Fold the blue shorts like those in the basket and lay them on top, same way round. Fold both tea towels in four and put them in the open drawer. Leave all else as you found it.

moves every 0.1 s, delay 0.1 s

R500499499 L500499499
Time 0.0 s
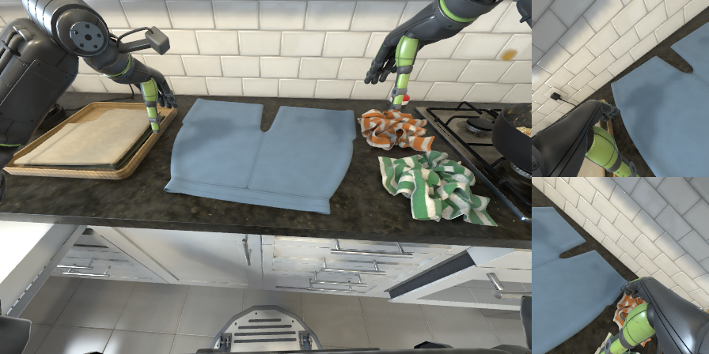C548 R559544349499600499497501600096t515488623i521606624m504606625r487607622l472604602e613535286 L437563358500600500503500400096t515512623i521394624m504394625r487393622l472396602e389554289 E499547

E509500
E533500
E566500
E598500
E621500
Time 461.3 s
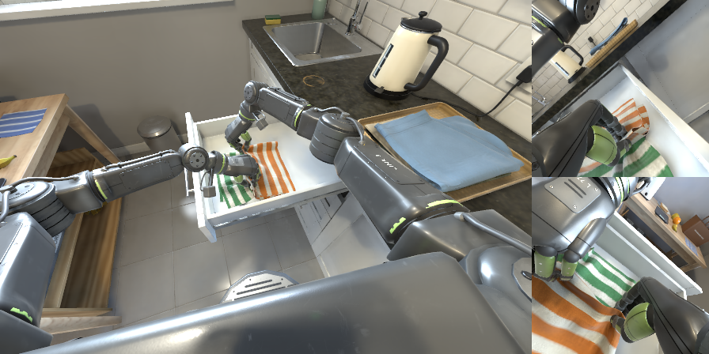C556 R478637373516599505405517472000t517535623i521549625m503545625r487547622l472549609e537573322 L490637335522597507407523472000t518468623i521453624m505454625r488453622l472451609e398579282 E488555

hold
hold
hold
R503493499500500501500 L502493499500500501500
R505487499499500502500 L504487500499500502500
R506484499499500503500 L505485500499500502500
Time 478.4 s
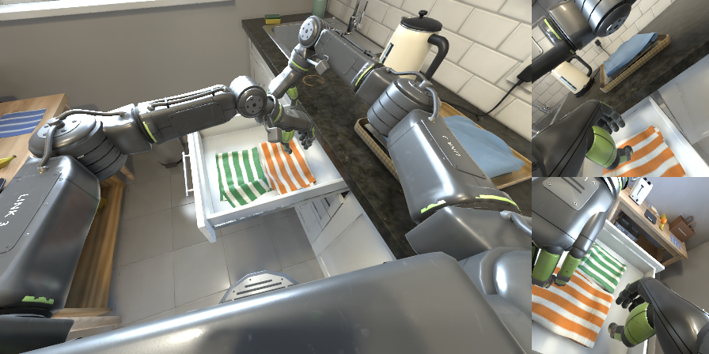C556 R515603384517598505404518477034t515522624i521571625m504572625r487571622l473574609e563558325 L523604345513599505407514467034t515478624i521429625m504429625r488428621l472426609e426559301 E488555

R500477496499505504500t500475500i500525500m500522500r501519501l500520498 L478479491501495499500t500524500i500477500m500482501r500481501l500481499
R500473495500506504500t500468499i500528500m500530500r501526500l499525494 L471475489501494499500t500530499i500469499m500473501r500469500l499476494
R499474494500506504500m500522500r500520499l500515495 L470477488500493499500t500523498i500478498m500477500r500476500l501485495
R500475494499506504500m500513500r500513499l500510495e510491498 L469477488500493500500t500513498m500484499r500486499l501489495
R501476494499506504500i500505499r500509499e510490498 L469478488500494500500l500494497
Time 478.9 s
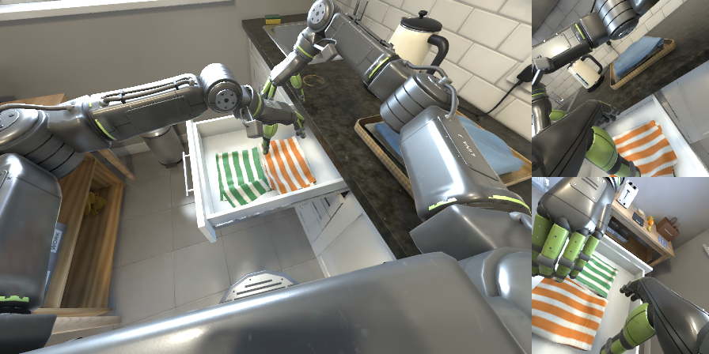C556 R515591382510599502401510487096t515489623i521602625m504605625r488602622l472601604e570554325 L508592340514599508412516456096t515511623i521397625m504396626r487394622l472399604e411551295 E488555

R502477494499506504500 L469479488500494499500
R501478494499506504500 L469481489500493499500
R502478494500507504500 L469482489500493500500
R502478493500507504500 L470481489500493500500
R503479492500508504500 L471483489500491500500e477487480
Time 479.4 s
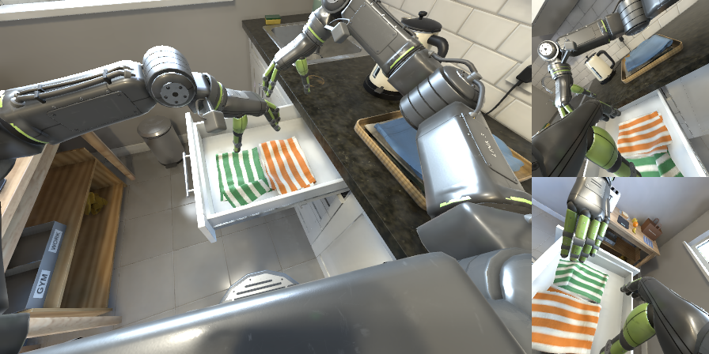C556 R516580380503600500400503498096t515488623i521604625m504606626r488607622l473602604e576552323 L493583335515598510418518446096t515513623i521399626m504394626r487393622l472396602e398547287 E488555

R504480492501509504500 L472484491500490500500
R506481492501509504500 L472484492500490500500
R506481491501509504500 L472485493499491500500
R506483491500509503500 L474487494499491500500
R507484491500508503500 L474487494500491500500
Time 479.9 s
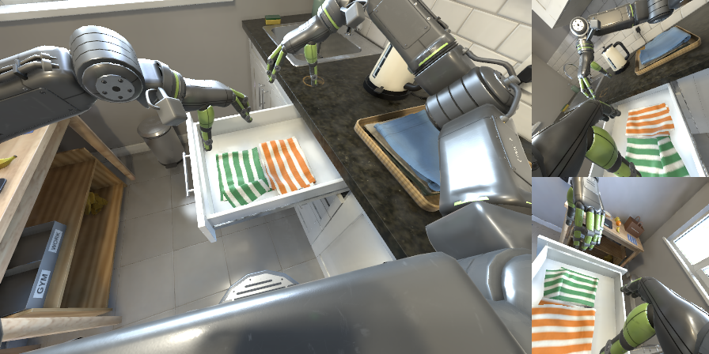C556 R518570376496600502401496515096t515488623i521604625m504606626r488607622l473602604e585550320 L477575331513598512429518432096t515513623i521399626m504394626r487393622l472396602e387542276 E488555

R508485491501507503500 L475489494500492501500
R508486490501508503500 L476489495500492501500
R508486490500507503500e515495491 L477489495500492500500
R507487491500506503500 L478490495500493500500
R508488491501507503500 L478491496500493500500
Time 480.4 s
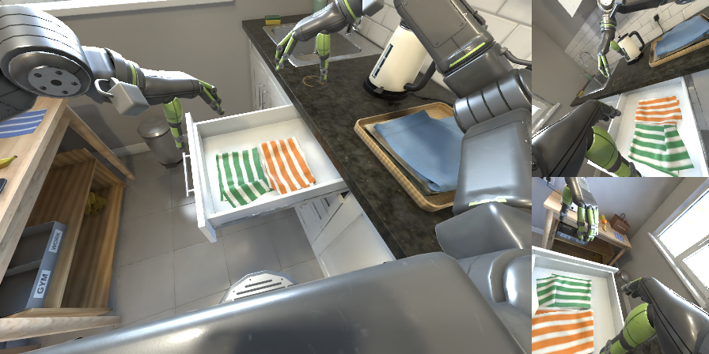C556 R523563372491600503405491529096t515488623i521604625m504606626r488607622l473602604e594549315 L464569329511598514441518422096t515513623i521399626m504394626r487393622l472396602e380541267 E488555

R508489491501507503500 L479492496500493500500
R508489491500506502500 L479492496500493500500
R507490491500505502500 L481493496500494500500
R504493494 L488496497
R501497497500501501500 L496498498500499500500
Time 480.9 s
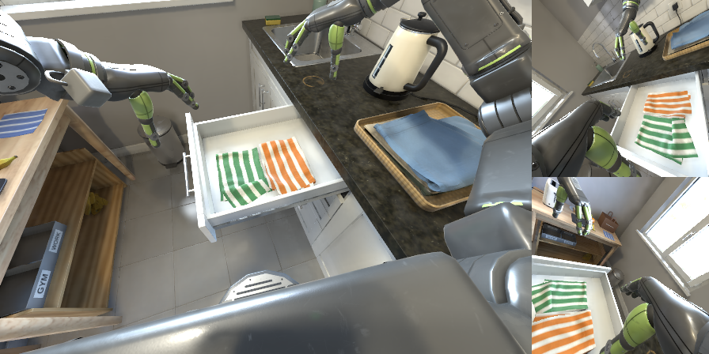C556 R527558368487599506409486540096t515488623i521604625m504606626r488607622l473602604e601548310 L453566328509598515451518415096t515513623i521399626m504394626r487393622l472396602e375540258 E488555

hold
hold
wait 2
R500498499
hold
hold
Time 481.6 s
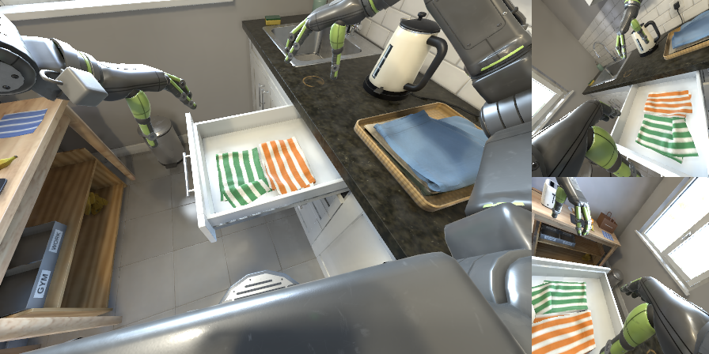C556 R527558367487599505410486540096t515488623i521604625m504606626r488607622l473602604e601548310 L453566328509598515451518415096t515513623i521399626m504394626r487393622l472396602e374540257 E488555

R500499499
hold
hold
hold
L500499499
hold
hold
hold
hold
hold
hold
hold
hold
R500499499
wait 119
L508504499500503500500
L515510499501505500500e504501508
L518513499501506499500e505502509
L519513499501507499500
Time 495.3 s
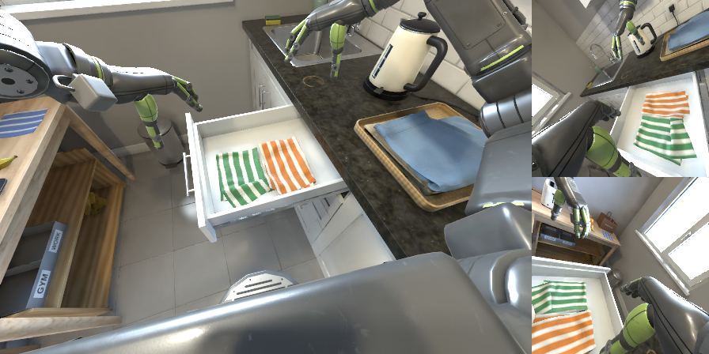C556 R527558368487599505410486540096t515488623i521604625m504606626r488607622l473602604e601548310 L456568328510598515448518417096t515513623i521399626m504394626r487393622l472396602e375540259 E488555

L518514499502508499500
L518515499502508498500
L518516499501508498500
L519518499501508499500
L520520499501508499500
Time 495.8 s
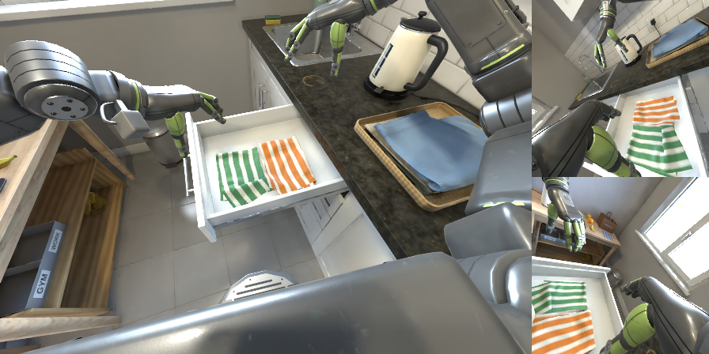C556 R527557368487599505410486540096t515488623i521604625m504606626r488607622l473602604e601548310 L466576328514598516436521426096t515513623i521399626m504394626r487393622l472396602e378544265 E488555

L519522499502509498500
L518523499502510498500
L517524498502511498500
L516526498502511498500e507515509
L514527499502510498500e505514507
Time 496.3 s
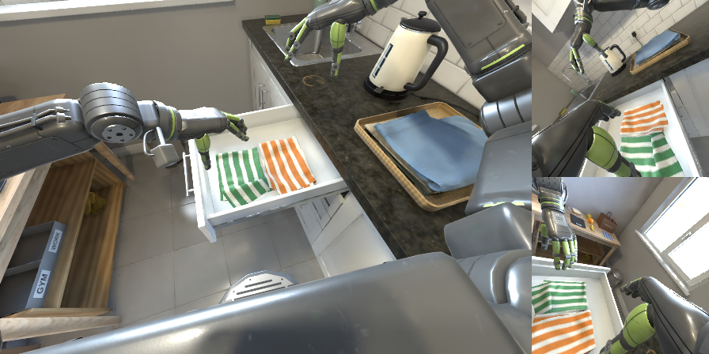C556 R527557368487599505410486540096t515488623i521604625m504606626r488607622l473602604e601548310 L477589328520597515425525439096t515513623i521399626m504394626r487393622l472396602e381552271 E488555

L512527499502509498500
L511528498501508499500
L509528499
L508529499
L508528499
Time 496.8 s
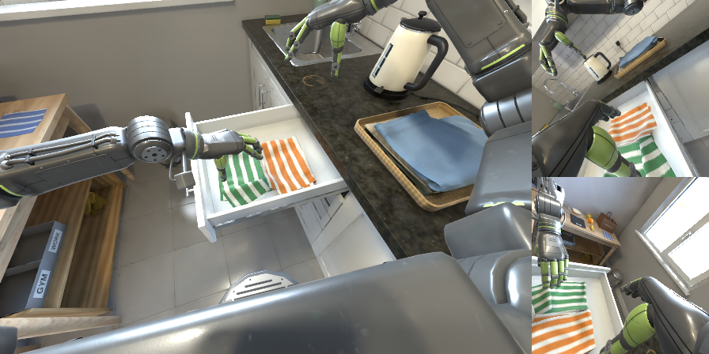C556 R527557368487599505410486540096t515488623i521604625m504606626r488607622l473602604e601548310 L484605327524596514417528452096t515513623i521399626m504394626r487393622l472396602e385561275 E488555

L507529498
L505528498
L503526498
L501524499
L501523499
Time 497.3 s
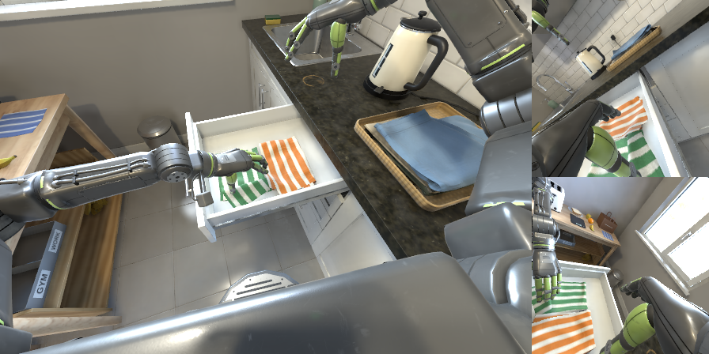C556 R527557367487599505410486540096t515488623i521604625m504606626r488607622l473602604e601548310 L488621327524596514417528452096t515513623i521399626m504394626r487393622l472396602e388571276 E488555

L500521498
L500520498
L500519499e503507500
L499517499
L499510499
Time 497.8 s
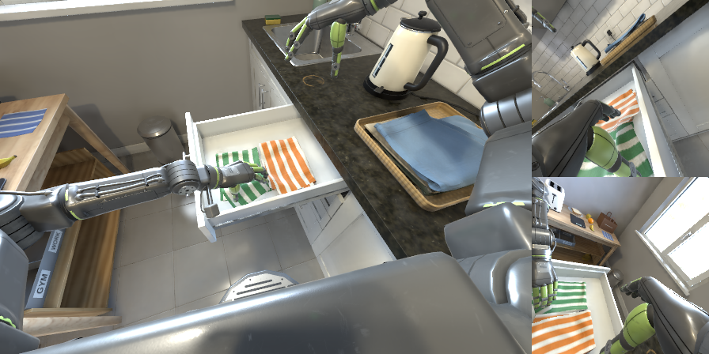C556 R527557368487599505410486540096t515488623i521604625m504606626r488607622l473602604e601548310 L488633327524596514417528452096t515513623i521399626m504394626r487393622l472396602e390577275 E488555

hold
hold
hold
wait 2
L500498500
hold
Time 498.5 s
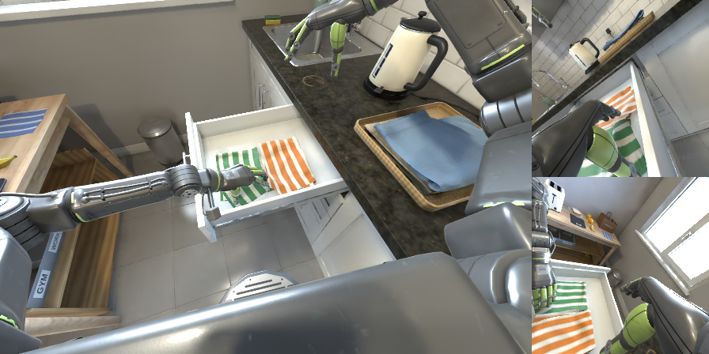C556 R527557368487599505410486540096t515488623i521604625m504606626r488607622l473602604e601548310 L488636327524596514417528452096t515513623i521399626m504394626r487393622l472396602e390579275 E488555

hold
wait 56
L499501499
L499504499
L499506498
L500506498
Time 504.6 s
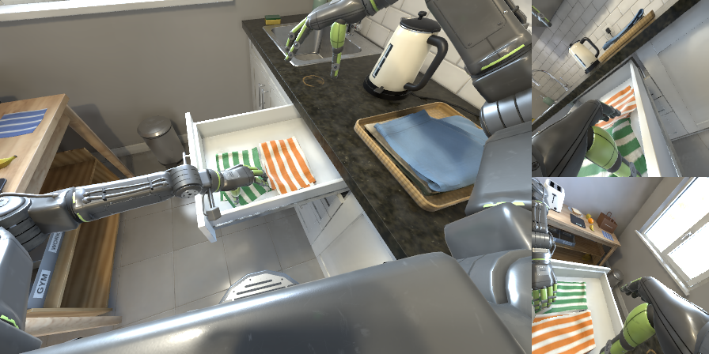C556 R527557368487599505410486540096t515488623i521604625m504606626r488607622l473602604e601548310 L488637327524596514417528452096t515513623i521399626m504394626r487393622l472396602e390579275 E488555

L500506498
L499506498
L499506499
L499504499
L500502499
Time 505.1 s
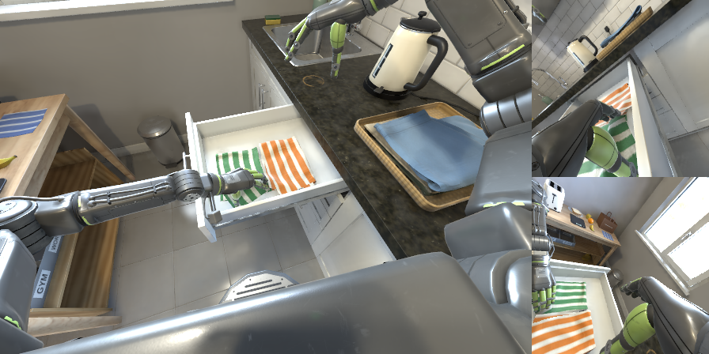C556 R527557368487599505410486540096t515488623i521604625m504606626r488607622l473602604e601548310 L488641327524596514417528452096t515513623i521399626m504394626r487393622l472396602e391581275 E488555

hold
hold
hold
hold
hold
hold
hold
Lt500499501
hold
hold
Lt500501500
Lt500501500
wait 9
Lt500499500
hold
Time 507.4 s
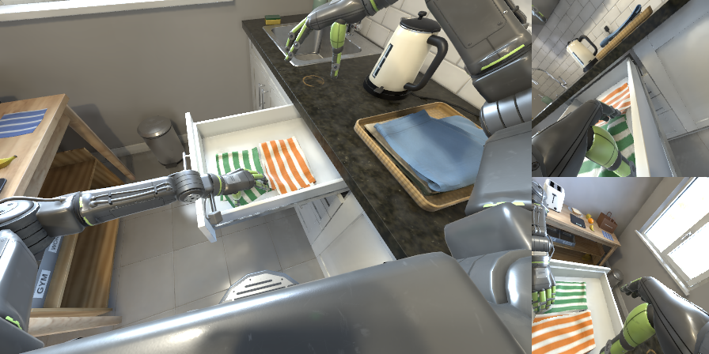C556 R527557368487599505410486540096t515488623i521604625m504606626r488607622l473602604e601548310 L488641327524596514417528452096t515513623i521399626m504394626r487393622l472396602e391582275 E488555

hold
hold
hold
L498499499t500501500
L496500500
L495500502
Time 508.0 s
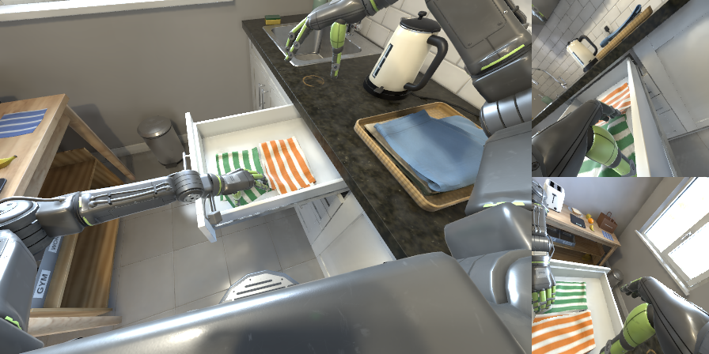C556 R527557368487599505410486540096t515488623i521604625m504606626r488607622l473602604e601548310 L487641327524596514417528452096t515512623i521399626m504394626r487393622l472396602e391581275 E488555

L494500502
L493500503
L493500503
L494500503
L494500503t499500500
